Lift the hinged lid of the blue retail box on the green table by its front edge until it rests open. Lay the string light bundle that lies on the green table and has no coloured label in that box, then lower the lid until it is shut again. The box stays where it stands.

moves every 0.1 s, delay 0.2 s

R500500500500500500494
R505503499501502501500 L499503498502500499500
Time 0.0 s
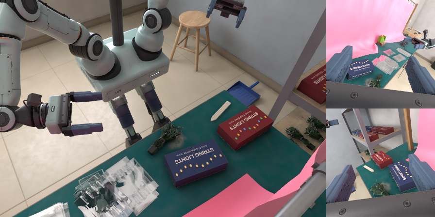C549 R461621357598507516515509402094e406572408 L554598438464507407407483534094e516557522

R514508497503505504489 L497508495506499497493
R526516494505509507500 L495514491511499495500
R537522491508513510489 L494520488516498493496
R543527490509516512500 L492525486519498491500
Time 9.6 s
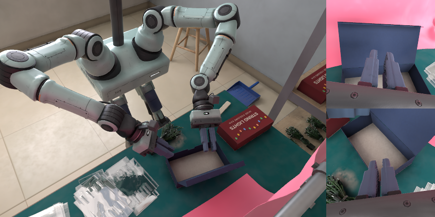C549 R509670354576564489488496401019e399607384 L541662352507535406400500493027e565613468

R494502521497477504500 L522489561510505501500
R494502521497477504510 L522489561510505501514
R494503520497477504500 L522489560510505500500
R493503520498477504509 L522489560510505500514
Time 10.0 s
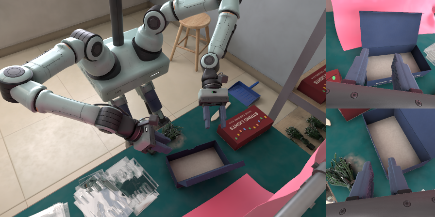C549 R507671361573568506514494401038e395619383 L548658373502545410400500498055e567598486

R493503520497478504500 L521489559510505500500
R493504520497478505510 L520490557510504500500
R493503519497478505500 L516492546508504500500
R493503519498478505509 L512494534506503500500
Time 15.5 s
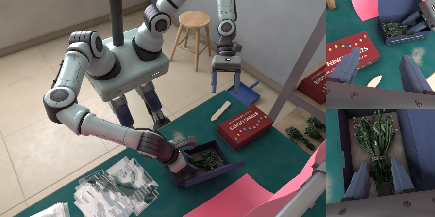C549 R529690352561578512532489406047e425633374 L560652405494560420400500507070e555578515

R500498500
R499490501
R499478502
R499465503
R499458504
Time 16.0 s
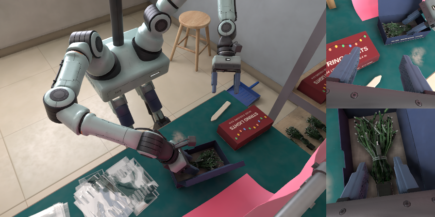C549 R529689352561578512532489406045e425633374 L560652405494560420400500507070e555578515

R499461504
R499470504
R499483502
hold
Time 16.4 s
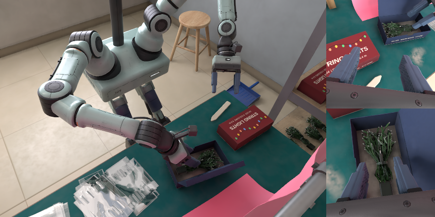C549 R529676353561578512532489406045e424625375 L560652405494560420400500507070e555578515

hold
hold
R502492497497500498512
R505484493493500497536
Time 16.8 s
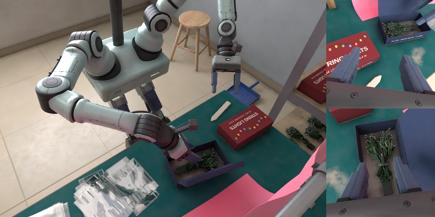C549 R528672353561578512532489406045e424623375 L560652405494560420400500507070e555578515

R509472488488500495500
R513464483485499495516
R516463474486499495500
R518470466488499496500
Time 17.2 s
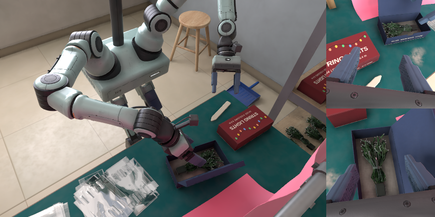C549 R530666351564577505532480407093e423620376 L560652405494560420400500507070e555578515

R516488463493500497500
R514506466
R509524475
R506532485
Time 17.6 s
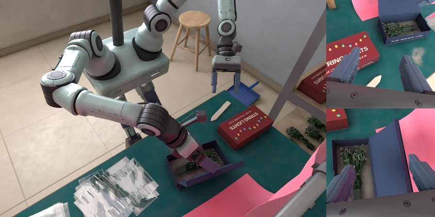C549 R536657339567574496532467411094e429618376 L560652405494560420400500507070e555578515

R501527496
R498514505
R494498515
R491487525
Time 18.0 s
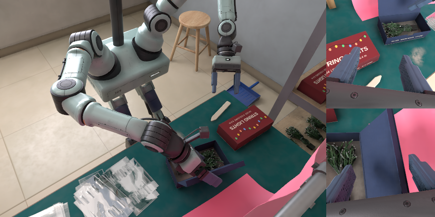C549 R538666335567574496531466411094e434624375 L560652405494560420400500507070e555578515

R488483534
R486484538500500500489
R486489538
R487494536500500500487
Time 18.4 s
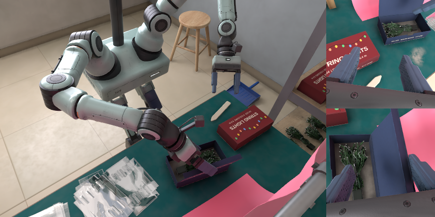C549 R535662343567574495531466411093e428620375 L560652405494560420400500507070e555578515

R488501532
R489508529500499500487e484492504
R491514525e488497502
R492518521501500500487
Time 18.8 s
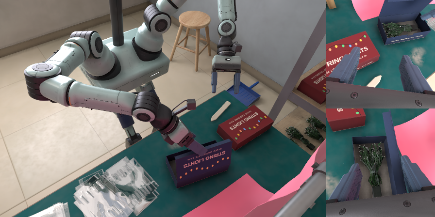C549 R530661356567574495531466411057e419612378 L560652405494560420400500507070e555578515

R494521517
R494524514500500500492
R496526511
R497528509
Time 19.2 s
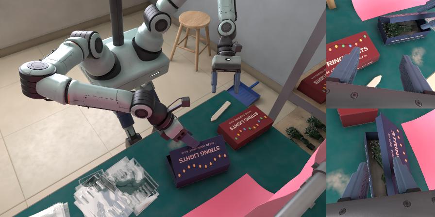C549 R528667363567574495531466411036e416611378 L560652405494560420400500507070e555578515

R498528507
R499525505
R499520503
R499514501
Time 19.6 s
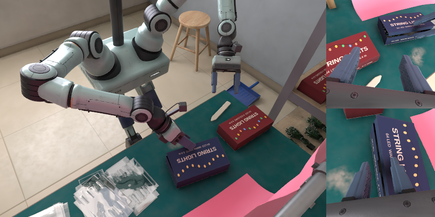C549 R527676366567574495531466411036e415613378 L560652405494560420400500507070e555578515

R500508500
R500504500
hold
hold
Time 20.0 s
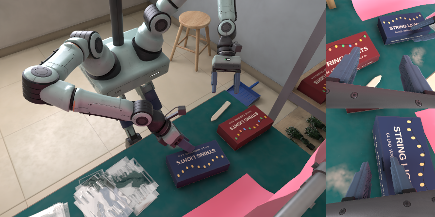C549 R526681366568573495531465412036e416615377 L560652405494560420400500507070e555578515

R499494503
R497484506
R493469511501502500500
R487460517502504500522e485468513
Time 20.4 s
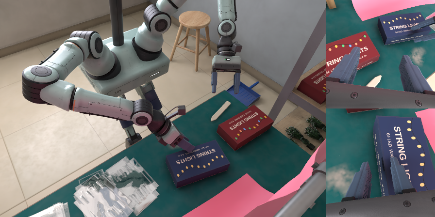C549 R526680367568574495531465411036e416615377 L560652405494560420400500507070e555578515

R481457523504509499500e479459520
R474460526506512498524e475453527
R471465527506514497500e475450533
R472469526506514497500
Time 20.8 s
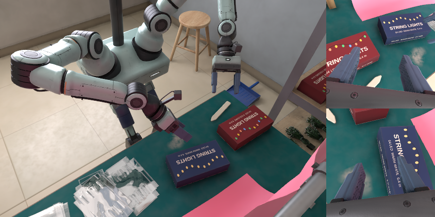C549 R522667373568573493525468409072e411604382 L560652405494560420400500507070e555578515

R478477521505511498500
R485485515504508499500
R492492508
R496497504501502500500
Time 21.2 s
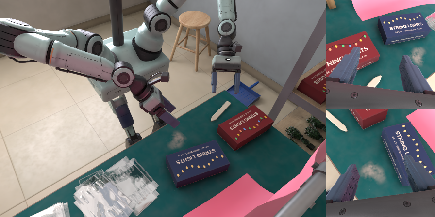C549 R512656381568572487509473404080e403588393 L560652405494560420400500507070e555578515

R499499501
hold
hold
hold
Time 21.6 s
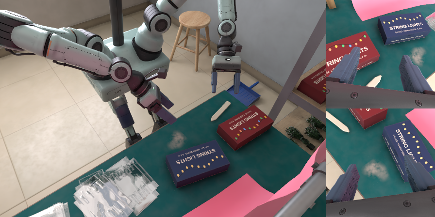C549 R511655383568572486506475403080e402584397 L560652405494560420400500507070e555578515

hold
hold
hold
hold
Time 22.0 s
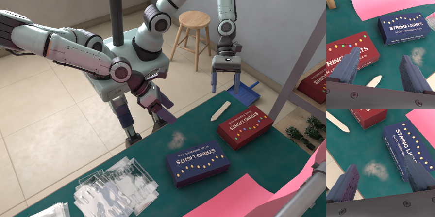C549 R511655383568572486507475403080e402584397 L560652405494560420400500507070e555578515

hold
hold
hold
hold
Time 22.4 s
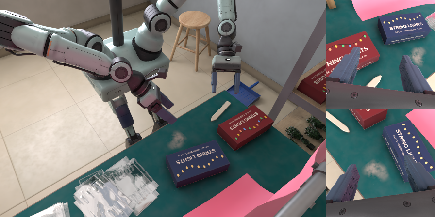C549 R511655383568572486507475403080e402584397 L560652405494560420400500507070e555578515

done
